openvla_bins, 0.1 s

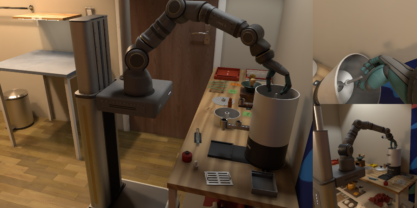R 430 -51 979, 1 91 42, 84 22 -49, 29, tips 12 19 105, 20 61 106, 5 60 106. Base. Camera 661, -1 -91 -42

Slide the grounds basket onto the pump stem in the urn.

124 118 142 128 128 128 126 128 128 128 128 128 128 128 128 128 128 128 128
